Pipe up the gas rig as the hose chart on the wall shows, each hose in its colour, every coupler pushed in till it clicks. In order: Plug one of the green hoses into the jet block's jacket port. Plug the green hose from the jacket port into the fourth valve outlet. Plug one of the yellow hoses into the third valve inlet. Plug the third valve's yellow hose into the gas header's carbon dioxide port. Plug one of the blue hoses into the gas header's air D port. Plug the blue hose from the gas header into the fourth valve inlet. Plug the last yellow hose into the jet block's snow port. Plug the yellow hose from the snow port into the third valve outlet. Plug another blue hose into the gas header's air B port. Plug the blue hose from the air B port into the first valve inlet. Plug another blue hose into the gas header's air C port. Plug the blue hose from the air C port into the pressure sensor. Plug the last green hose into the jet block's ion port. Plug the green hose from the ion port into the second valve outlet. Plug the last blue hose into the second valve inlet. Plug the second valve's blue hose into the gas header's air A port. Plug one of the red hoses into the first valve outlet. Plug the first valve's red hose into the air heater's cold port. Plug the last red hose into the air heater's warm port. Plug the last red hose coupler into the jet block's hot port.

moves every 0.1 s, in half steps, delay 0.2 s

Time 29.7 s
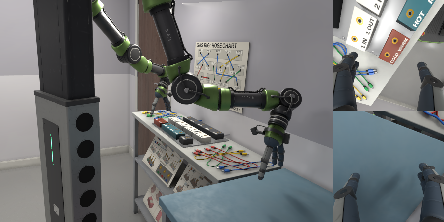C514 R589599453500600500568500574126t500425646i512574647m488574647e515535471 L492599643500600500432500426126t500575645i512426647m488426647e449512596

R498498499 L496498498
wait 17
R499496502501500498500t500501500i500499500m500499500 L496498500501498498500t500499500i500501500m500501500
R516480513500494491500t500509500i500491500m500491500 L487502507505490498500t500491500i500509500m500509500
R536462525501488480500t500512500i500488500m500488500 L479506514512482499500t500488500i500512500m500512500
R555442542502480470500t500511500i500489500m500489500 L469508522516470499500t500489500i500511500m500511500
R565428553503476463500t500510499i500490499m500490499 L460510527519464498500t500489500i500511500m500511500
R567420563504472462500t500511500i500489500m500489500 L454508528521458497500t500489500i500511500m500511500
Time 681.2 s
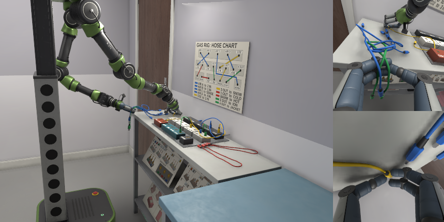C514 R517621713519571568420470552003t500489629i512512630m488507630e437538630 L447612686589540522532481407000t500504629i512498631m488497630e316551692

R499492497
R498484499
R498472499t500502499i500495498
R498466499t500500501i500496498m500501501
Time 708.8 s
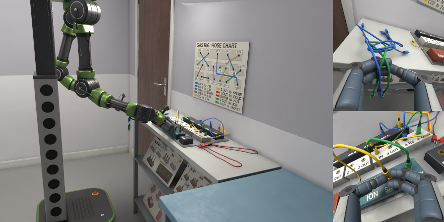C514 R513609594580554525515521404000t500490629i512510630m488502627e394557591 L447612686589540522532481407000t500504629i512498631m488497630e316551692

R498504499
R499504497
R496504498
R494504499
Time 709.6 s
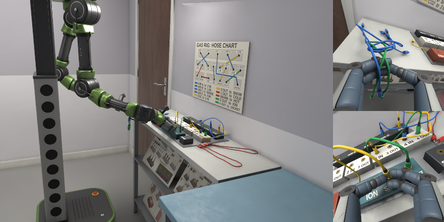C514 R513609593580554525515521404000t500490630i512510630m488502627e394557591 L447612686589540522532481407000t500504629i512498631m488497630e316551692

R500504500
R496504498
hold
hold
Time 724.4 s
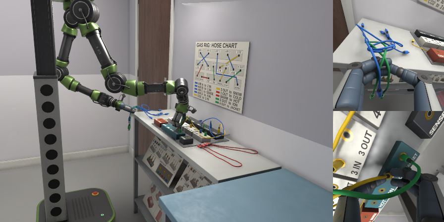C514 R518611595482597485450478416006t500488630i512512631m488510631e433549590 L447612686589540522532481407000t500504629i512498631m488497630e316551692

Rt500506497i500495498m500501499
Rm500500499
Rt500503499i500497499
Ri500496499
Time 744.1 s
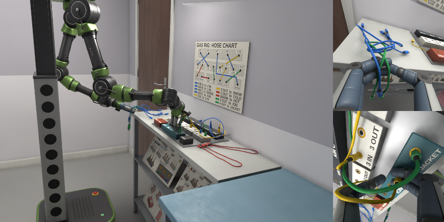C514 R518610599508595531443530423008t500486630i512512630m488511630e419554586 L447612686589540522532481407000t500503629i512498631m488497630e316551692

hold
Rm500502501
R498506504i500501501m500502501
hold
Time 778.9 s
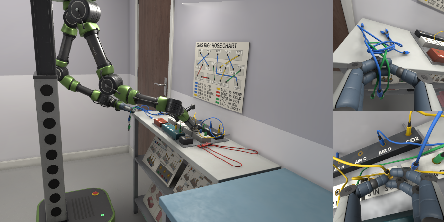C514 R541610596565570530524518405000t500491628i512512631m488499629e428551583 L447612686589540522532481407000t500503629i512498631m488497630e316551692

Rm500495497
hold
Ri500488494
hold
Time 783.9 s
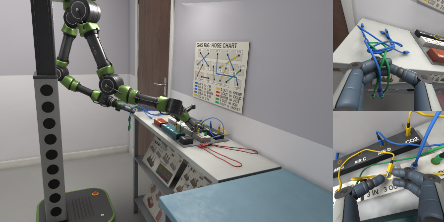C514 R541610596564571530524518405014t500484629i512515631m488515631e428551582 L447612686589540522532481407000t500503629i512498631m488497630e316551692

R499492502
R501480507499500502500
R500476509498500504500
R501480507
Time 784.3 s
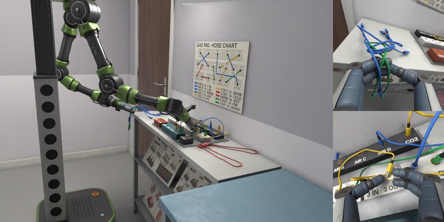C514 R541610596564571530524518405014t500484629i512515631m488515631e428551582 L447612686589540522532481407000t500503629i512498631m488497630e316551692

hold
hold
hold
hold
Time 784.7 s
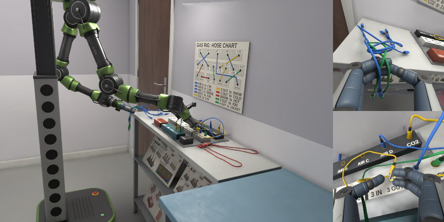C514 R541607597563572529523518404014t500484629i512515631m488515631e428551583 L447612686589540522532481407000t500503629i512498631m488497630e316551692

R496498498
R496498495 L498498499 B500499502
R494498490500502500500 L499498497500502500500 B500499504
R492498485500504500500 L501498494500504500500 B500498507
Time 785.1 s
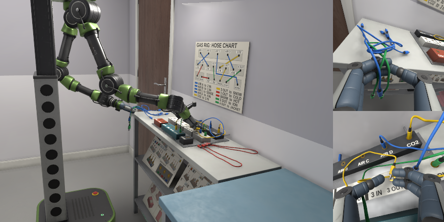C514 R541607597563572529524518404014t500484629i512515631m488515631e428551583 L447612686589540522532481407000t500503629i512498631m488497630e316551692

R489498481 L502500492 B501497509
R486498475500506500500 L503500490500506500500 B501496511
R484500469500506500500 L504500488500506500500 B501496513
R482500464500508500500 L506498488500508500500 B500496515
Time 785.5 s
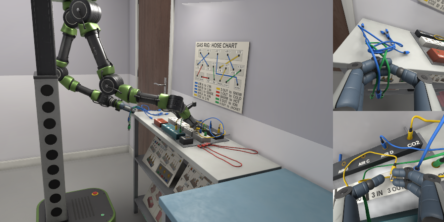C514 R542606598563572529524518405014t500484629i512515631m488515631e429551583 L447612686589540523532481407000t500503629i512498631m488497630e316551690

R480498460500508500500 L505498487500508500500 B501495516
R478496455500508500500 L505498485500508500500 B501494518
R475498452500510500500 L506500483500510500500 B501493520
R477500448500510500500 L507500481500510500500 B501493521
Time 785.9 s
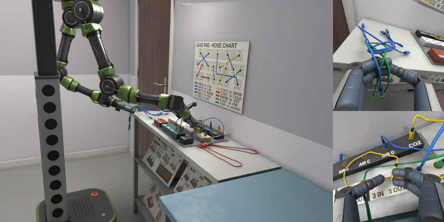C514 R542607598563572529524518405014t500484629i512515631m488515631e428552584 L447612686589540523532481407000t500503629i512498631m488497630e316552688

R475500444500512500500 L508500479500512500500 B501493522
R474498442500512500500 L508498479500512500500 B501493523
R469498442500512500500 L508498479500512500500 B501493524
R470496440500512500500 L509498478500512500500 B501492524
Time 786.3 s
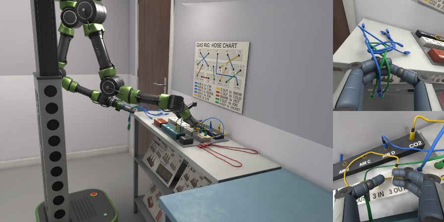C514 R542607598563572530524518405014t500484629i512515631m488515631e429554585 L447612686589540523533481407000t500503629i512498631m488497630e316552682

R471498438500512500500 L509500478500512500500 B501492525
R472498436500512500500 L510500476500512500500 B501492525
R472500436500512500500 L509498478500514500500 B501492525
R471498438500512500500 L509498478500514500500 B501492525
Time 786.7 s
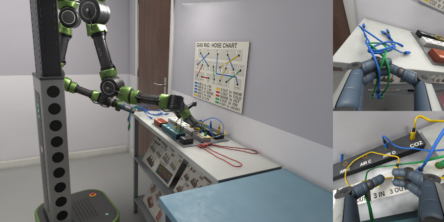C514 R542607599563572530525518405014t500484629i512515631m488515631e429555587 L447612686588540523533481408000t500503629i512498631m488497630e316553677

R470498440500512500500 L508498479498512499500 B502492524
R472498441500512500500 L508500479500512500500 B502493523
R473498443498512499500 L510500480500512500500 B501493522
R474498446498512499500 L508500479500512500500 B501493522
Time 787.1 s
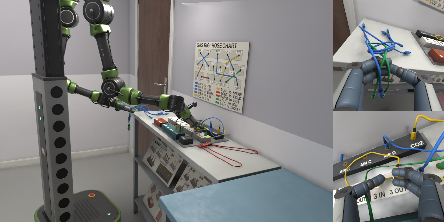C514 R542607599562572531525519405014t500484629i512515631m488515631e430555588 L447612686588540523533481407000t500503629i512498631m488497630e316554673

R475496447498512499500 L507498481500510500500 B501494521
R476498450500510500500 L506498483500510500500 B501494519
R478500455500508500500 L505498485500508500500 B500495517
R480498460500508500500 L505498487500508500500 B501495515
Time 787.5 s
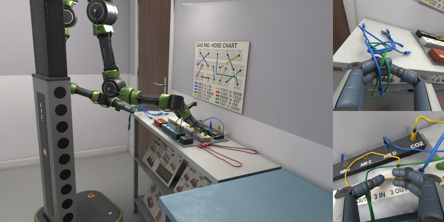C514 R542607599563572530525518405014t500484629i512515631m488515631e430556591 L447612686588540523533481407000t500503629i512498631m488497630e317554668

R482500464500508500500 L505498487500508500500 B501496514
R484498469 L504498488 B501496512
R489498474500506500500 L503500490500506500500 B500497510
R490496479 B500498507
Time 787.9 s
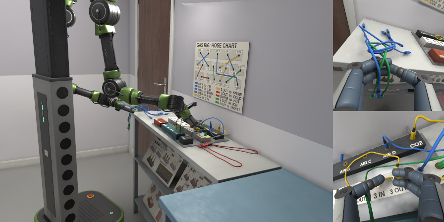C514 R542607599563572530525518405014t500484629i512515631m488515631e430557592 L447612686588540523533481407000t500503629i512498631m488497630e318554666

R492498485 L500498496 B500498505
R494498490 L499498497
hold
hold
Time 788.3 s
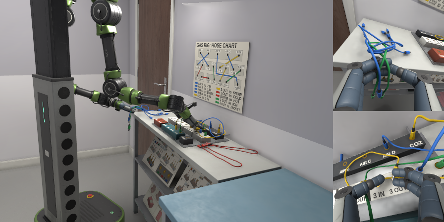C514 R542607599563572530524518405014t500484629i512515631m488515631e431557593 L447612686588540523533481407000t500503629i512498631m488497630e318555664

hold
hold
R497484501498506508500
R499470502495512518500
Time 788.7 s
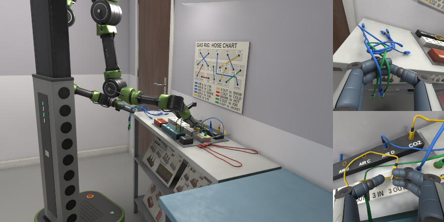C514 R542607598563572530524518405014t500484629i512515631m488515631e431557593 L447612686588541523533481407000t500503629i512498631m488497630e318555664

R503462504490520533500
R504464505486526545500
R508468506484532553500
R510474507485534555500
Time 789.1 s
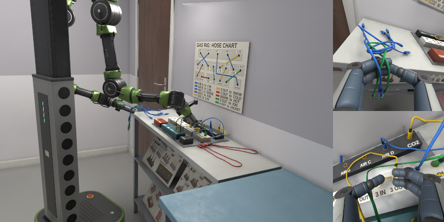C514 R542603598556580523516517403014t500484629i512515631m488515631e432557593 L447612686589540523533481407000t500503629i512498631m488497630e318555664

R511478505485534555500
R511482505485534555500
R512488506484534557500
R512492508484534557500
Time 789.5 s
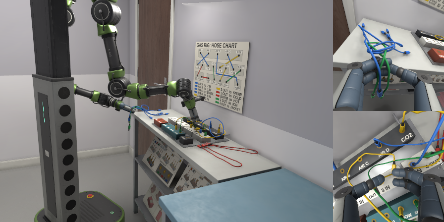C514 R543600599535593509496511401014t500484629i512515631m488515631e438555593 L447612686589540523533481407000t500503629i512498631m488497630e318555664

R512496508484534557500
R512502506483534556500
R512508504483534556500
R512512504483534556500
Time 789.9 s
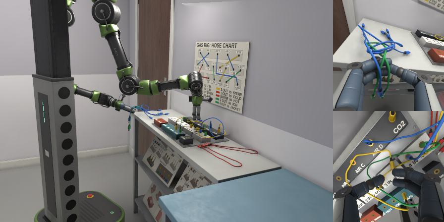C514 R544599600503600497475498403014t500484629i512515631m488515631e453552593 L447612686588541523533481407000t500503629i512498631m488497630e318555664

R511516501485534555500
R512520499484534553500
R509528496487528543500
R505530494492518529500
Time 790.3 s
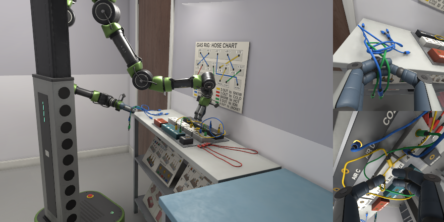C514 R546602600466593490460476412014t500484629i512515631m488515631e474541594 L447612686588541523533481407000t500503629i512498631m488497630e318555664

R500524496496510516500
hold
hold
hold
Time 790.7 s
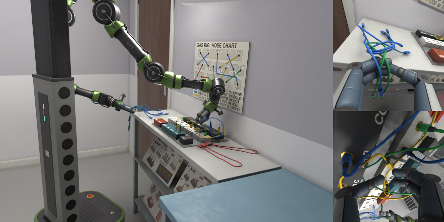C514 R547606599449586490456464418014t500484629i512515631m488515631e483534594 L447612686588541523533481407000t500503629i512498631m488497630e318555664

hold
R498498499
hold
hold
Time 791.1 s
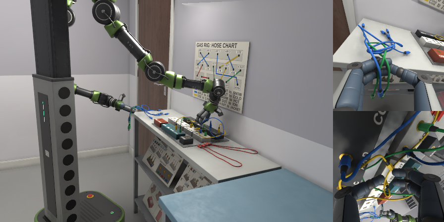C514 R547606599449585490455464418014t500484629i512515631m488515631e483533594 L447612686589540523533481407000t500503629i512498631m488497630e318555664

hold
R498506495500496500500
R498516490503492499500
R501524485503490499500
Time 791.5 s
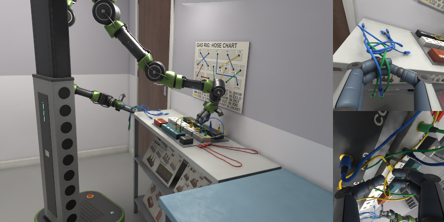C514 R547606599449585490455464418014t500484629i512515631m488515631e483533594 L447612686588541523533481407000t500503629i512498631m488497630e318555664

R503526486505488498500
R502522487505488498500
R500518491505490498500
R500510496
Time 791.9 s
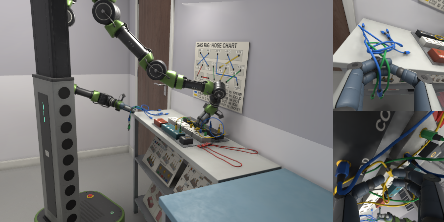C514 R548610597450586489459465416014t500484629i512515631m488515631e486531593 L447612686588541523533481407000t500503629i512498631m488497630e318555664

R497506496501496498500
hold
hold
R497498501
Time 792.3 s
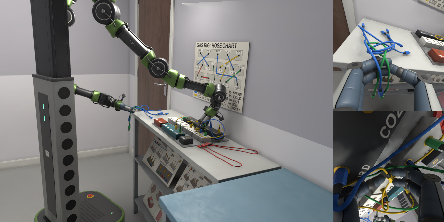C514 R548613596450586488463467413014t500484629i512515631m488515631e488528592 L447612686588541523533481407000t500503629i512498631m488497630e318555664

hold
hold
hold
Rt500502500i500497500m500498500
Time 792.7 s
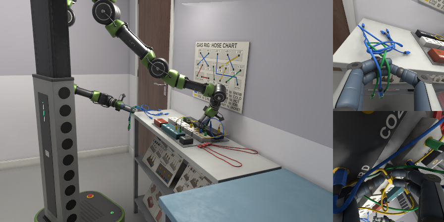C514 R548613596451586488463467413014t500484629i512515631m488515631e488529592 L447612686588541523533481407000t500503629i512498631m488497630e318555664

Rt500505500i500495500m500495500
Ri500495500
Rt500505500i500495500m500498500
Rt500499500i500495500m500501500
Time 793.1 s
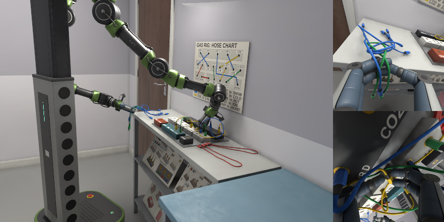C514 R548613596451586488463467413010t500486629i512513631m488513631e488529592 L447612686588541523533481407000t500503629i512498631m488497630e318555664

Ri500495500
Ri500495500
Ri500495500
Ri500495500
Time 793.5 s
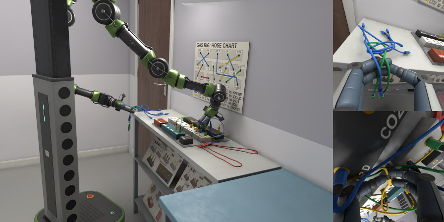C514 R548613596451586488463467413006t500487629i512507631m488513631e488529592 L447612686588541523533481407000t500503629i512498631m488497630e318555664

Ri500499499m500499499
Rt500503498i500498498m500497498
Rt500504498
Rm500497499
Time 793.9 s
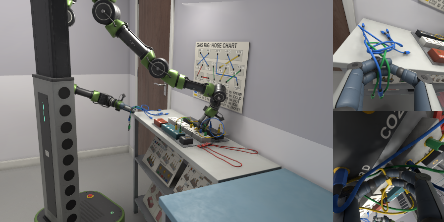C514 R548613596451586488463467413005t500486630i512504631m488513631e488529592 L447612686588541523533481407000t500503629i512498631m488497630e318555664

Ri500498498
hold
hold
Rt500504498i500497498m500497499
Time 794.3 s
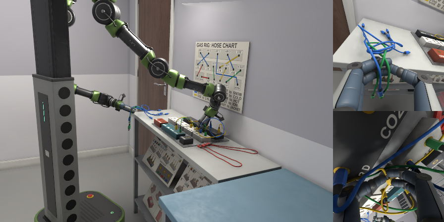C514 R548613596451586488463467413003t500487629i512504631m488511630e488529592 L447612686588541523533481407000t500503629i512498631m488497630e318555664

Ri500496498
hold
Rt500504498
R497496501
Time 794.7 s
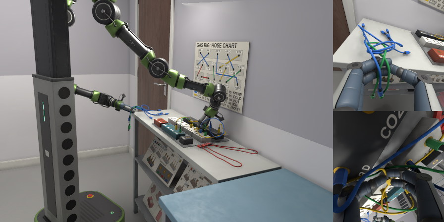C514 R548613596451586488463467413002t500488628i512504630m488511630e488529592 L447612686588541523533481407000t500503629i512498631m488497630e318555664

R496492503t500505498
R494486504
R493480505i500495498m500497499
R492478507t500503499i500496498m500498499
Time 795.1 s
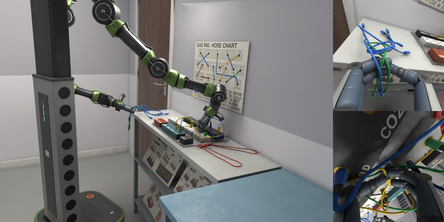C514 R548612596451586488463467413002t500489628i512505631m488511630e488529593 L447612686588541523533481407000t500503629i512498631m488497630e318555664

R493480505t500502499m500498499
Rt500503499m500497499
Rt500502499m500498499
Rm500499500
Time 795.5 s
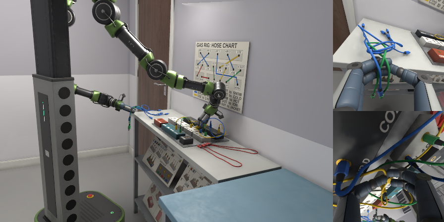C514 R548609597451586488463467413000t500490628i512504631m488509630e485531593 L447612686588541523533481407000t500503629i512498631m488497630e318555664

R497498501
hold
hold
hold
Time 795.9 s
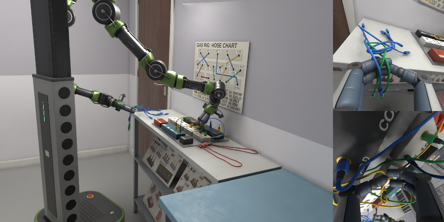C514 R548609597451586488463467413000t500490628i512504631m488508629e485531593 L447612686588541523533481407000t500503629i512498631m488497630e318555664

hold
hold
hold
hold
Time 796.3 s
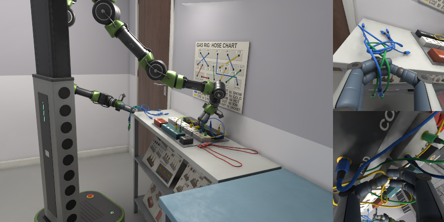C514 R548609597451586488463467413000t500490628i512504631m488508629e485531593 L447612686588541523533481407000t500503629i512498631m488497630e318555664

hold
R496492500505496487500
R493486501508492471500
R488480501512488454500
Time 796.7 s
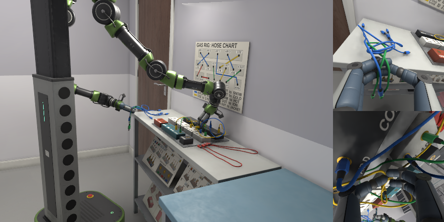C514 R548609597451586488463467413000t500490628i512504631m488508629e485531593 L447612686588541523533481407000t500503629i512498631m488497630e318555664

R484476501515486445500
R482476500517484441500
R480478499518482438500
R483480498518482438500
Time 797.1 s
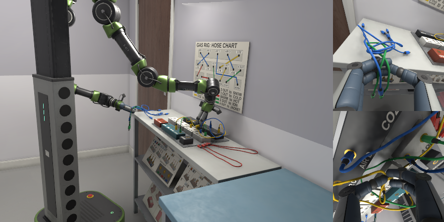C514 R547607598474596492463482409000t500490628i512504631m488508629e466545593 L447612686589540523533481407000t500503629i512498631m488497630e318555664

R480484499517482437500
R481486497517484437500
R479488496517484437500
R479490494518484438500
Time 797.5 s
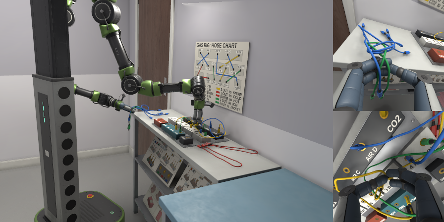C514 R545604598505600500469501405000t500490628i512504631m488508629e451552592 L447612686589540523533481407000t500503629i512498631m488497630e318555664

R479494494518482438500
R479498494517482437500
R479500492517484437500t500502499i500496498
R480502490516486443500t500503499m500499500
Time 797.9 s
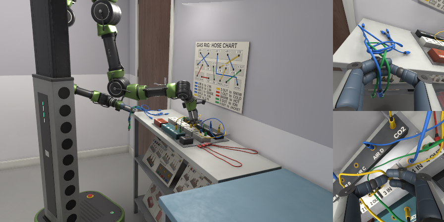C514 R543603597539591512482520404000t500490628i512504631m488508629e434556593 L447612686589540523533481407000t500503629i512498631m488497630e318555664

R484502492513490453500i500495498
R489500495509494469500t500504498i500495497m500498499
R495500497504496484500t500503499
Rt500502500i500496498m500500501
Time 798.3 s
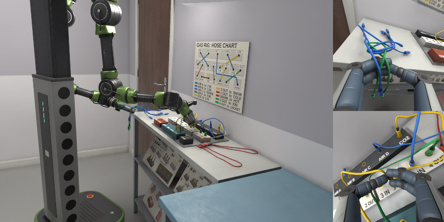C514 R541603596564573524499532405000t500491628i512504631m488508629e424557595 L447612686589540523533481407000t500503629i512498631m488497630e318555664

Rm500500501
hold
hold
Rt500503499i500494497m500499500
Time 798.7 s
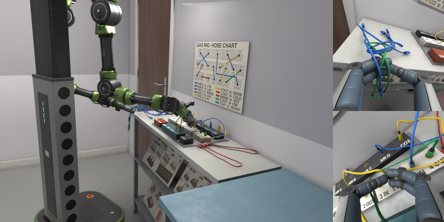C514 R541603596569568526503533406000t500491628i512504632m488507629e423557596 L447612686589541523533481407000t500503629i512498631m488497630e318555664

Rt500503498
Rt500504498i500493496m500498499
R497502501t500505497
R499506502502500496500i500492495m500498499
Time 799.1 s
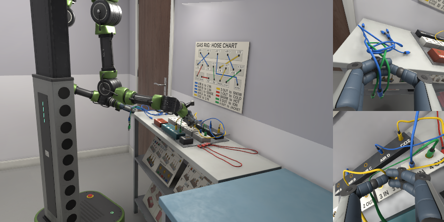C514 R541603596569568526503533406000t500492629i512504632m488506629e423557596 L447612686589540523533481407000t500503629i512498631m488497630e318555664

R499510502503500495500t500506497m500498499
R502510501504500493500
R504506500502500492500
R506502501502500492500
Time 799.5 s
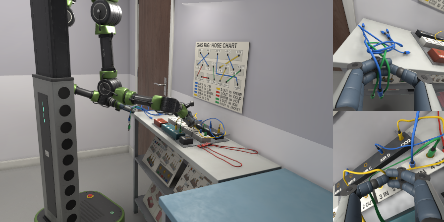C514 R541604596570566527503534406000t500492628i512503632m488504628e423557596 L447612686589541523533481407000t500503629i512498631m488497630e318555664

R504502502502500492500
R501500503504500493500
R499502502504500493500
R497504501
